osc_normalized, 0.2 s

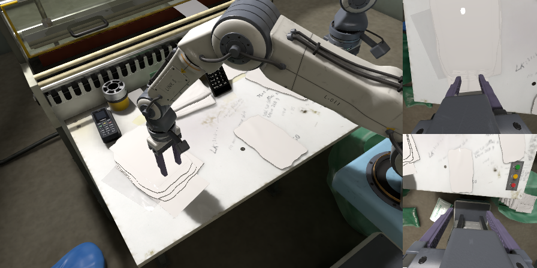R 554 67 264, 0 0 -100, 0 -100 0, 80. L 713 453 77, -1 0 -100, 23 -97 0, 42. Camera 193 632 798, 59 -32 -74, -54 -84 -6

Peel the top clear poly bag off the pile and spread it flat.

[0.000, 0.000, 0.000, 0.000, 0.000, 0.000, -1.00, 0.045, -0.003, -0.057, 0.000, 0.000, 0.000, -0.05]
